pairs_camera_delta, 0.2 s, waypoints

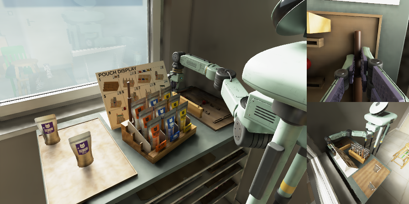R 144 -62 1289, -8 91 42, -59 -38 71, 9. Base. Camera 585, 0 -88 -48

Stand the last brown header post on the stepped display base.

position x=+0 y=-15 z=-8 rotation rx=-0.3 ry=+0.2 rz=+0.6 grip=-9
